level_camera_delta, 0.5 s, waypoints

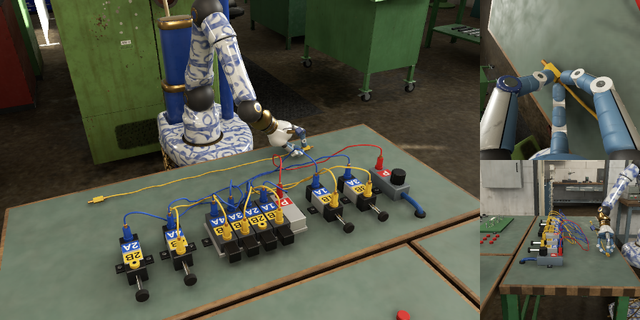R 179 686 1162, 67 70 26, -65 72 -26, 9, tips 0 -17 146, 10 3 145, -9 4 145. Base. Camera 701, -2 53 85, 100 3 0

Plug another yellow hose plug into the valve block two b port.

R499473498499499502491t500500500i493500497m509500496 B500500500
